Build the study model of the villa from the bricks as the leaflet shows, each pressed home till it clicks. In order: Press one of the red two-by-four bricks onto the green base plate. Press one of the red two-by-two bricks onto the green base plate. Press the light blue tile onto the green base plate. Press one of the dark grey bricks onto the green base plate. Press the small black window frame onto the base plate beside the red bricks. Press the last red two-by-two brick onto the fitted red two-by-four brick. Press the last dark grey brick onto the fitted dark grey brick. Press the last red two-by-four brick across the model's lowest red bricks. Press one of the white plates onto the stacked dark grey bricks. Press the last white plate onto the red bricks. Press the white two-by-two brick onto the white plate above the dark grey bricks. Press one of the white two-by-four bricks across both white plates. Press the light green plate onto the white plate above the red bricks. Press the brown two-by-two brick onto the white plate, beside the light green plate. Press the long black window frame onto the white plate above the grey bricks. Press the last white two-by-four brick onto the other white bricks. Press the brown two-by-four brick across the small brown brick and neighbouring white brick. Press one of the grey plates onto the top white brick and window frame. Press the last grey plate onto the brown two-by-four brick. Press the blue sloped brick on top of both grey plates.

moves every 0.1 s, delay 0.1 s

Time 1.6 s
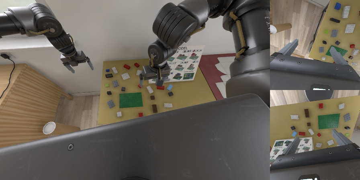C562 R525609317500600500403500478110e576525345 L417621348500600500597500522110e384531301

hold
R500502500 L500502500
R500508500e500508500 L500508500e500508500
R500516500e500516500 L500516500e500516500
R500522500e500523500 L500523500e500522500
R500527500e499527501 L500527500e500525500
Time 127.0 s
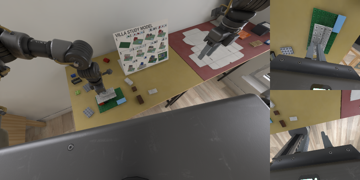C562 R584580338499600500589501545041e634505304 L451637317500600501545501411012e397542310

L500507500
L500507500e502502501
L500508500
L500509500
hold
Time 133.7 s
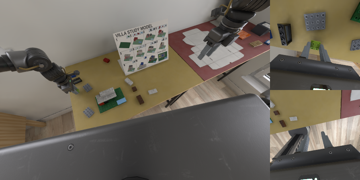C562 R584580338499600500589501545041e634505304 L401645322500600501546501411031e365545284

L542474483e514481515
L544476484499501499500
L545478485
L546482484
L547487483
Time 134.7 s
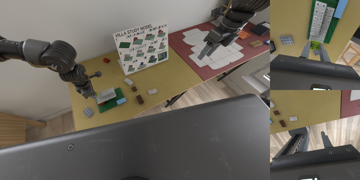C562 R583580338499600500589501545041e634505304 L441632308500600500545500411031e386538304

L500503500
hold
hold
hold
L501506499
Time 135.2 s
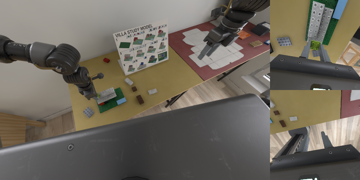C562 R584580338499600500589501545041e634505304 L442633308500600500545500411031e387539304

L500511499501501501500
L500514499
L500513500
L500511500
L500508500
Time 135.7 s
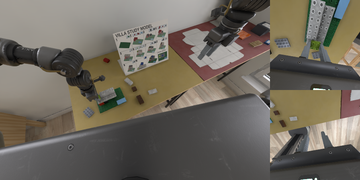C562 R584580338499600500589501545041e634505304 L442639308499600501544501410031e388544305

L501504500
L503502501
L502501501
L501502500
L500501500
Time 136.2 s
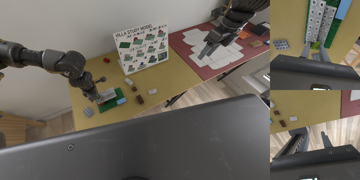C562 R584580338499600500589501545041e634505304 L443641308499600501544501410031e389546306

hold
hold
L499500500
L498500500
L499500500
L501501500
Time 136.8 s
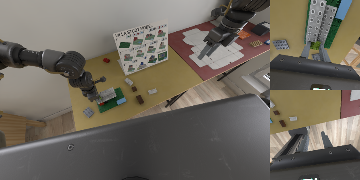C562 R584580338499600500589501545041e634505304 L442641308500600501544501410031e388546305

L501501500
L500502500
L500503500
L500505500
L500507500
L500509500
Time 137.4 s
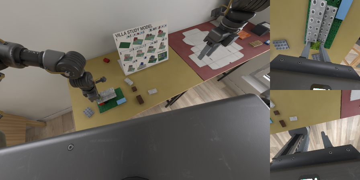C562 R584580338499600500589501545041e634505304 L442642308499600501544501410031e389547306

hold
hold
hold
L499504500
L499501500
L499500500
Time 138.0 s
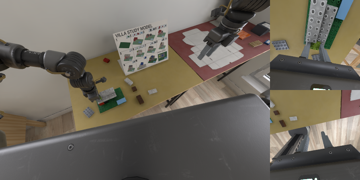C562 R584580338499600500589501545041e634505304 L442642308499600501544501410031e388547306

L499500500500499500511
hold
hold
hold
hold
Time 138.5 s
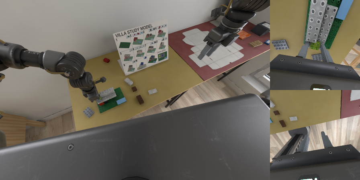C562 R584580338499600500589501545041e634505304 L442642308499600501545501411042e388547305

hold
L500486499499500500500
L502473500
L512469504e508472504
L524476508499501500506e522477511
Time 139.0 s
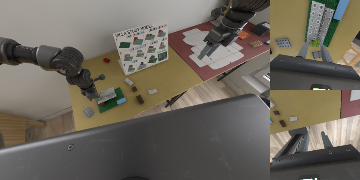C562 R584580338499600500589501545041e634505304 L444634309500600500545500411042e390540306

L538485513e537486518
L548494518500501500500e549488521
L553502520e555489520
L553505521e554496517
L551509521500501499500e549508514
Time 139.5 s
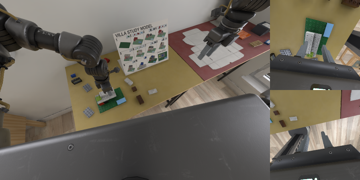C562 R584580338499600500589501545041e634505304 L467631318500600500544500410048e413534315

L549512522e547513511
L549515522500501500500e551513508
L549515522
L546515520501501500500
L540516516
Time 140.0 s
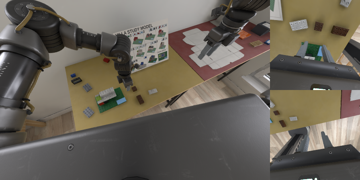C562 R584580338499600500589501545041e634505304 L492637329499600499542499409048e439540319

L527517510501501499500e526520500
L514516506
L504510503
hold
hold
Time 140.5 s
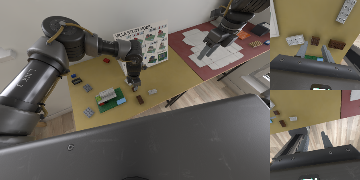C562 R584581338499600500589501545041e634505304 L500645332500600499542499409048e448548319

hold
hold
L500509500
L500517500500499500500
L500520499
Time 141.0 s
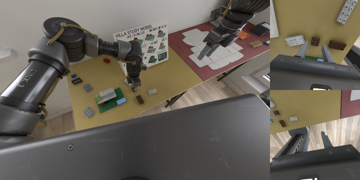C562 R584581338499600500589501545041e634505304 L500648332500600499542499409048e448550319

L500517500501499500500
L500512499
L500507499
hold
hold
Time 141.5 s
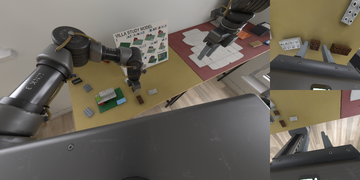C562 R584581338499600500589501545041e634505304 L500653332500600500543500410048e449555319

hold
L499500500500500500468
hold
hold
L500500500
hold
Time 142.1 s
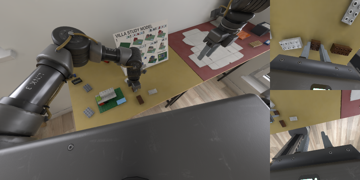C562 R584581338499600500589501545041e634505304 L500653332500600500543500410031e448555319

hold
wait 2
L500486500500503500500
L498472499500508500500
L490460495500518500500
L481457490499527500500e481458500
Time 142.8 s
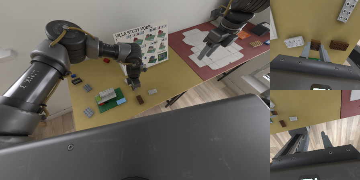C562 R584581338499600499589501545041e634505304 L499644331500600501531500405031e445547319

L471459486499533501500
L464465482499534501500
L460471480499534500500
L457476479499534500500
L454482478499534500500
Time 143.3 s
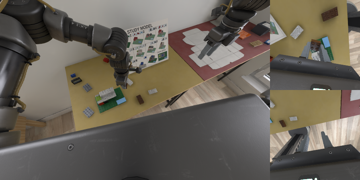C562 R584580338499600500589501545041e634505304 L481625323500600500473500404031e427527317

L453488477499534500500
L452495476499534500500e457486487
L453501477500534500500e459492487
L458510479500532500500
L466518483500528501500
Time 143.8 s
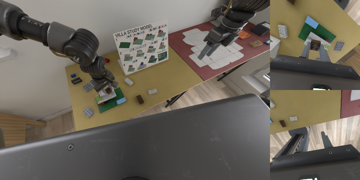C562 R584581338499600500589501545041e634505304 L458625311500600500423501436031e406523311

L478520489500521501500
L490517495500514500500
L498510499500507500500
hold
L500500500
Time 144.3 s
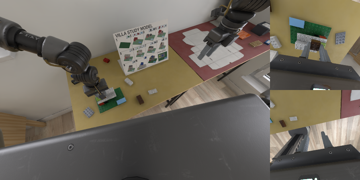C562 R584581338499600500589501545041e634505304 L452631308500600500411500455031e401529310

hold
hold
L499502500499500500500
L499506499
L499513499
L499518500
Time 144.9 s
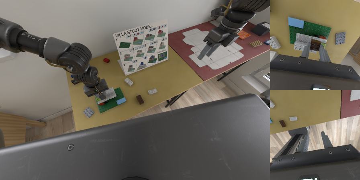C562 R584581338499600500589501545041e634505304 L452634308500600499411499455031e401532311

L500515500
L500510500
L498504500
L497502501
L497501501
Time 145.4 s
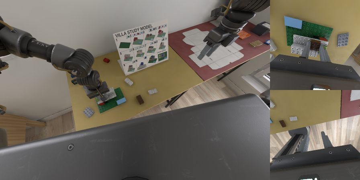C562 R584581338499600500589501545041e634505304 L451639308500600499411500455031e400536311

L499502500
hold
hold
hold
L499501500
L499502500
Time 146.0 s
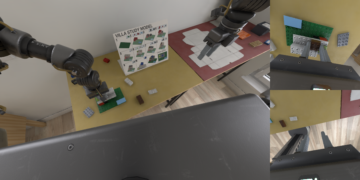C562 R584581338499600500589501545041e634505304 L451639308500600499411500455031e400537311

L499504500
L499506500
L499508500
L499509500
hold
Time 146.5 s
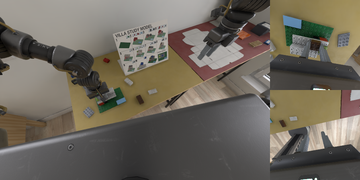C562 R584581338499600500589501545041e634505304 L451640308500600500411500455031e400538311

hold
hold
L499504500
L499501500500500500511
L499500500
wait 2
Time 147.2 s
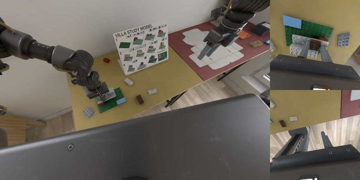C562 R584580338499600499589501545041e634505304 L451640308500600500411500455042e400537311

hold
hold
hold
L500487500500501500500
L498475502500504500500e496475495
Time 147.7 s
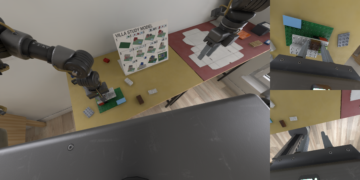C562 R584581338499600500589501545041e634505304 L451639308500600500410500455042e400536311

L488472508500512500500e486471489
L477477514500520500490e476477484
L465485522500525499500e470486480
L458494527500528500500
L455501529500529500500
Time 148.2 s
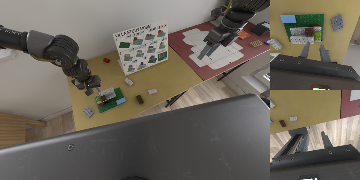C562 R584581338499600500589501545041e634505304 L438629317500600500401500489032e388526302

L456503529500530500500
L456504530500530500500
L456505530501530500500
L456507530501530500500e484511490
L456508530501530500500e488512493
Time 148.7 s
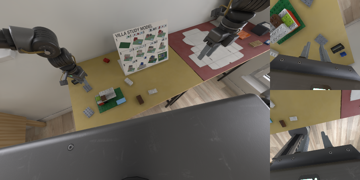C562 R584581338499600500589501545041e634505304 L414631332501600500409501541032e377528295

L456508530500531500500e492513496
L456507530500530501500e496512499
L461509527501528501500e498518502
L468511523501524500500e501516504
L478514515501518500500e503516505
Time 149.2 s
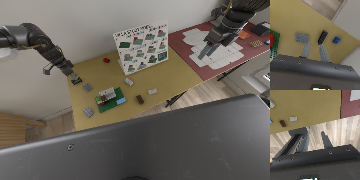C562 R584580338499600500589501545041e634505304 L393636346501600499439501579032e375536295

L488513509501513500500e500516502
L495508504
hold
L500500500500500501500
hold
